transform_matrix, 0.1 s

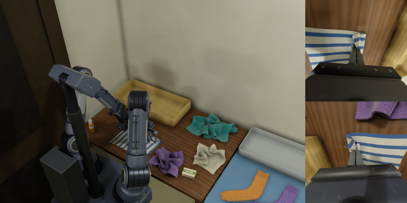R 434 -3 36, 34 0 -94, -94 0 -34, 2. L 438 146 35, 34 0 -94, 94 0 34, 2. Base. Camera -607 -828 1376, 62 47 -63, 57 -82 -5
right matrix: -0.003 -0.941 0.338 0.434 -1.000 0.003 0.001 -0.003 -0.002 -0.338 -0.941 0.036; gripper: 0.002
left matrix: -0.004 0.940 0.342 0.438 1.000 0.004 0.001 0.146 -0.001 0.342 -0.940 0.035; gripper: 0.002
base: 0.000 0.000 0.000

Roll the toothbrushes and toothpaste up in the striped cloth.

right matrix: -0.004 -0.941 0.337 0.434 -1.000 0.004 -0.002 -0.003 0.001 -0.337 -0.941 0.036
left matrix: -0.004 0.940 0.342 0.437 1.000 0.004 0.000 0.147 -0.001 0.342 -0.940 0.035; gripper: 0.000
